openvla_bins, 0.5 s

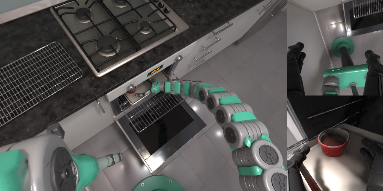R -34 -64 1015, -96 -4 29, 16 -91 39, 111, tips 0 -65 145, 12 64 147, -12 63 147. L -128 165 334, -9 38 92, 93 -29 21, 126, tips 0 75 145, 12 -74 147, -12 -74 147. Camera 969, 9 -38 -92

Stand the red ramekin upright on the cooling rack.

90 126 139 128 128 128 225 128 128 128 128 128 128 128 128 128 128 128 128 128 128 128 255 128 128 128 128 128 128 128 128 128
